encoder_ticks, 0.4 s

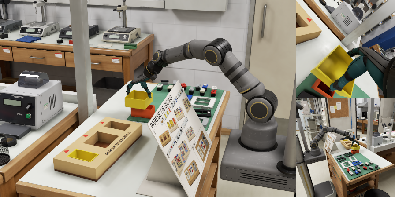R joints 8 39 -21 76 42 36 -47, 618 -172 114, 1 -2 -100, 100 -2 1, 81, tips 13 -16 100, 18 93 102, 3 93 103. Torso joints 586. Base. Camera 29 1428 793, 30 -88 -38, -95 -32 0
2135,2490,1812,2916,2523,2457,1514,81,13,-16,100,18,93,102,3,93,103,586,0,0,2048

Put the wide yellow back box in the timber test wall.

1842,2451,1707,3005,2390,2369,1811,81,12,-11,101,18,83,105,3,91,103,586,0,0,2048
